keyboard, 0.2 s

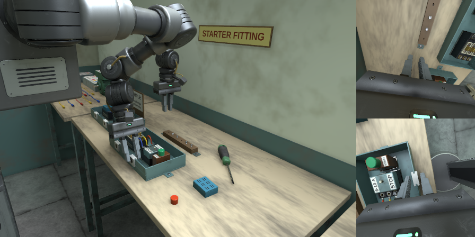R -142 406 685, 20 94 -28, -81 -1 -59, 26. L -41 336 979, 0 100 1, -81 0 -59, 17. Camera 1272, 1 36 93, 100 -2 0

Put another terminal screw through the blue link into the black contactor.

R> d4 r14 s1 L> d8 f15 s21 q1
